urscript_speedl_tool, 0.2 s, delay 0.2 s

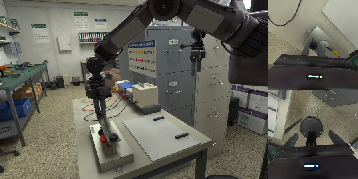R 349 157 862, 0 100 0, 57 0 82, 110. L -164 270 614, 0 100 0, 84 0 -54, 24. Base. Camera 372, -2 27 96, 100 5 0

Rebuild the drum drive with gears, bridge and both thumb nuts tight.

speedl(in_tool([0.000, 0.000, 0.000, 0.00, 0.00, 0.00]), a=5) # right
rq_move(0) # right
speedl(in_tool([0.000, 0.000, 0.000, -0.01, 0.00, 2.22]), a=5) # left
rq_move(255) # left
set_base([0.000, 0.000, 0.00])
